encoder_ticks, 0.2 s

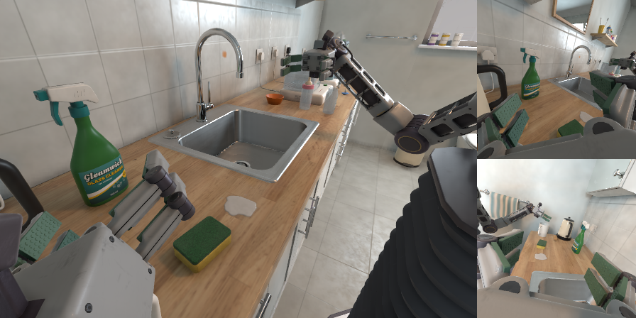R joints 22 36 8 105 -65 85 -48, 544 -241 424, 16 98 -12, 98 -17 -4, 112. L joints 1 26 30 117 -84 71 -21, 551 358 375, 69 -72 -7, -63 -64 44, 112. Torso joints 353. Camera 353 451 532, 42 -75 -51, -86 -50 2
2293,2453,2140,3247,1305,3010,1503,112,2058,2342,2393,3383,1095,2852,1810,112,353

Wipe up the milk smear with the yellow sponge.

2294,2439,2079,3283,1247,2969,1518,112,2058,2342,2392,3382,1095,2852,1809,112,354
